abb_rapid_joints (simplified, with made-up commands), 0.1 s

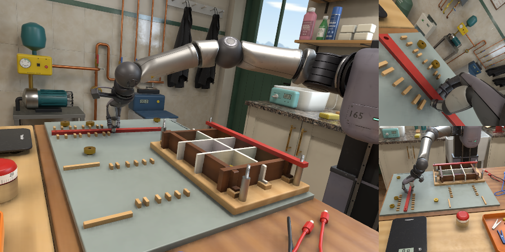R joints 103 42 36 44 91 69 -82, 564 -508 26, -1 0 -100, -6 -100 0, 13, tips 13 26 105, 17 52 105, 4 52 106, -10 60 102. Torso joints 756. Base. Camera 803 257 261, -55 -80 -25, -83 54 12
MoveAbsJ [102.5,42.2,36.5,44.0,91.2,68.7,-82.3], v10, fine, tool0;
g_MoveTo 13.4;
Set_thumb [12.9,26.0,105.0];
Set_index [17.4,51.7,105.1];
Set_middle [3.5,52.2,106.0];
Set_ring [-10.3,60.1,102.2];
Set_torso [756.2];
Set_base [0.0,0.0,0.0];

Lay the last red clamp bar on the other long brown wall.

MoveAbsJ [104.9,42.8,36.2,45.5,90.7,70.0,-82.6], v100, fine, tool0;
g_MoveTo 0.0;
Set_thumb [13.3,38.9,101.0];
Set_index [17.0,43.3,102.1];
Set_middle [3.7,48.0,104.7];
Set_ring [-10.4,60.0,102.2];
